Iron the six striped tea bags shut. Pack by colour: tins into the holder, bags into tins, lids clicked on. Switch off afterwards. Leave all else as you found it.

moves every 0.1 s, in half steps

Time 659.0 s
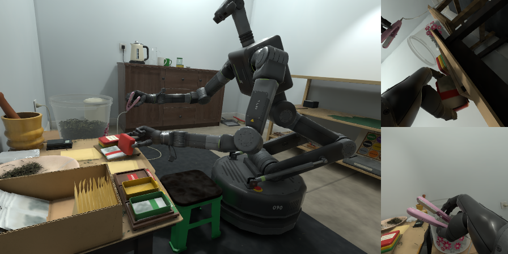C517 R419562545465542416421439503036t514520624i524572625m506570625r490541561l478540555e526553611 L442587452426499433567502426089t514505624i524400626m507402626r490457556l478458551e562569431

L504502502493500508500
L504502502494500506500
hold
hold
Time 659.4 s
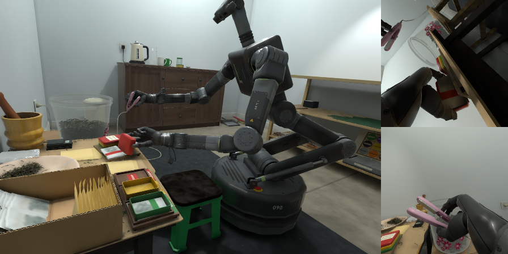C517 R419562545465542416421439503036t514520624i524572626m506570625r490541561l478540555e526553611 L442587453426494433567502426089t514505624i524400626m507402626r490457556l478458551e561569431

hold
hold
hold
hold
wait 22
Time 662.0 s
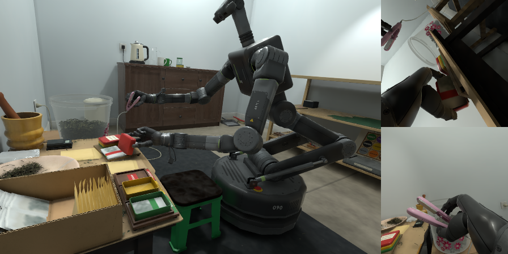C517 R419562545465542416421439503036t514520624i524572625m506570625r490541561l478540555e526553611 L442587453426495433567502426089t514505624i524400626m507402626r490457556l478458551e561569431

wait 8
Rt502504499
hold
hold
hold
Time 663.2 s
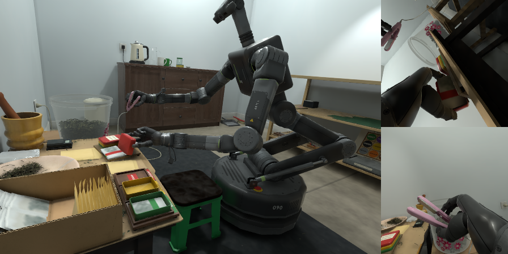C517 R419562545465542416421439503037t515520624i524572626m506570625r490541561l478540555e526553611 L442587453426495433567502426089t514505624i524400626m507402626r490457556l478458551e561569431

hold
Rt500505500
hold
hold
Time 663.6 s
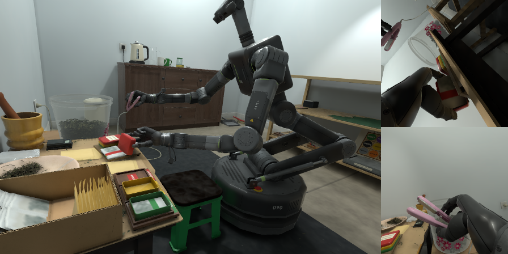C517 R419562545465542416421439503037t515519625i524572626m506570625r490541561l478540555e526553611 L442587453426495433567502426089t514505624i524400626m507402626r490457556l478458551e561569431

hold
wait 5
Rt499505499
hold
hold
